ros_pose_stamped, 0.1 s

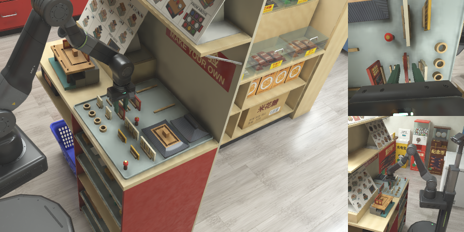R 536 -112 51, 0 0 -100, -99 17 0, 32. Base. Camera -240 -1009 1179, 57 44 -69, 70 -70 12
pose: {position: {x: 0.5364, y: -0.1121, z: 0.0506}, orientation: {x: -0.645, y: 0.764, z: -0.001, w: 0.001}}
gripper: {position: 0.0318}
base: {forward: 0.0000, left: 0.0000, turn_left: 0.000}

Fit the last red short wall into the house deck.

pose: {position: {x: 0.5364, y: -0.1121, z: 0.0507}, orientation: {x: -0.645, y: 0.764, z: -0.001, w: 0.002}}
gripper: {position: 0.0000}
